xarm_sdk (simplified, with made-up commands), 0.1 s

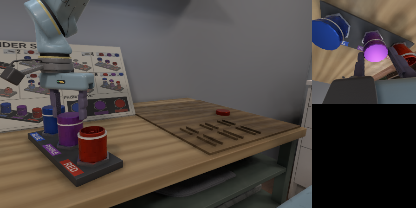R 554 384 88, 0 0 -100, -67 -74 0, 50. Base. Camera 73 430 206, 83 -51 -21, -52 -85 2
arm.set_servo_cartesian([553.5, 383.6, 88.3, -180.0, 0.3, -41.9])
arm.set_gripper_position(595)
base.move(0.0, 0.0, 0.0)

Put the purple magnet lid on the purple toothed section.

arm.set_servo_cartesian([555.2, 385.2, 87.3, -180.1, 0.3, -41.8])
arm.set_gripper_position(772)
